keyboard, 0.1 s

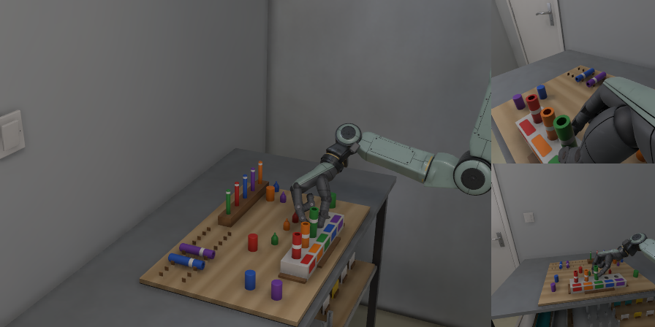R 176 802 1502, 5 76 -65, -100 -1 -9, 8, tips 20 37 149, 21 73 151, 8 54 76, -14 52 67. Base. Camera 899, 0 39 92, 100 0 0

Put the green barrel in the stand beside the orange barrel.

> f5 w1 k1 x8
